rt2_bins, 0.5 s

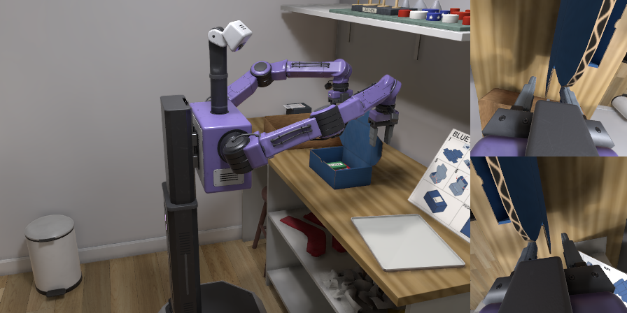R 632 -130 198, 3 10 -99, 100 4 3, 50. L 621 185 197, 3 -9 -100, -100 -3 -3, 50. Base. Camera -260 -1583 778, 21 91 -37, 97 -23 -1

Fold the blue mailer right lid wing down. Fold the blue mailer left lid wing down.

0 127 128 127 128 128 128 118 128 128 127 128 128 128 120 128 128 128
